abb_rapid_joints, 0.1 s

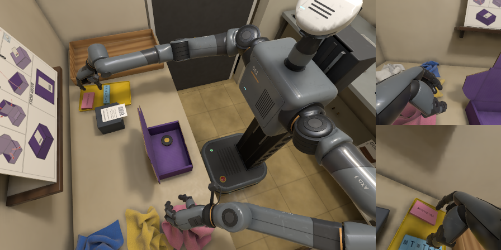R joints 59 39 -35 47 38 -62 32, 788 -393 101, -1 -1 -100, 95 -32 -1, 41, tips 17 7 124, 27 85 125, 6 44 75, -13 40 67. L joints 73 110 -105 131 12 -11 134, 528 258 153, 20 -62 -76, -95 -31 0, 29, tips 17 -24 124, 26 -69 125, 6 -70 125, -15 -69 121. Torso joints 607. Base. Camera 537 345 857, -17 -46 -87, -96 29 4
T_ROB_R: MoveAbsJ [58.8,39.2,-34.6,47.2,38.5,-62.0,32.1], vmax, fine, tool0;
T_ROB_R: g_MoveTo 41.0;
T_ROB_R: Set_thumb [16.8,6.9,123.8];
T_ROB_R: Set_index [27.1,85.2,124.8];
T_ROB_R: Set_middle [5.6,43.6,75.1];
T_ROB_R: Set_ring [-13.1,40.1,67.1];
T_ROB_L: MoveAbsJ [73.3,109.8,-104.8,131.5,11.9,-11.1,134.4], vmax, fine, tool0;
T_ROB_L: g_MoveTo 28.7;
T_ROB_L: Set_thumb [16.9,-24.2,123.8];
T_ROB_L: Set_index [25.5,-69.2,124.6];
T_ROB_L: Set_middle [5.6,-69.7,124.7];
T_ROB_L: Set_ring [-14.6,-69.4,121.3];
Set_torso [607.5];
Set_base [0.0,0.0,0.0];

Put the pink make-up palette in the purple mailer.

T_ROB_R: MoveAbsJ [57.7,40.1,-34.1,49.7,38.2,-62.9,32.8], vmax, fine, tool0;
T_ROB_R: g_MoveTo 40.6;
T_ROB_R: Set_thumb [16.9,7.4,123.7];
T_ROB_R: Set_index [26.8,85.3,124.8];
T_ROB_R: Set_middle [5.6,43.3,74.8];
T_ROB_R: Set_ring [-13.2,40.4,66.6];
T_ROB_L: MoveAbsJ [73.2,110.6,-104.8,132.1,11.1,-10.9,134.8], vmax, fine, tool0;
T_ROB_L: g_MoveTo 28.9;
T_ROB_L: Set_thumb [16.8,-24.4,123.8];
T_ROB_L: Set_index [25.7,-69.7,124.7];
T_ROB_L: Set_middle [5.6,-69.7,124.8];
T_ROB_L: Set_ring [-14.6,-68.9,121.3];
Set_base [38.4,0.0,0.0];
